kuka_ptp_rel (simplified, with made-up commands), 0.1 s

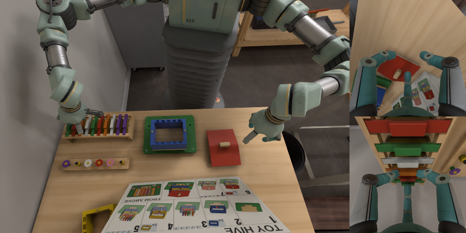R joints 101 42 -116 79 -129 97 -156, 595 -406 86, 10 -37 -93, 96 -22 19, 38, tips 0 -29 146, 25 15 146, -21 12 145. L joints 79 52 -74 104 -137 122 87, 488 288 104, 0 0 -100, 21 98 0, 59, tips 0 38 146, 33 -19 147, -33 -19 147. Torso joints 320. Base. Camera 779 73 705, -44 -14 -89, -24 97 -3

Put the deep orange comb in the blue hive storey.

R: GRIP(20.0)
L: GRIP(60.1)
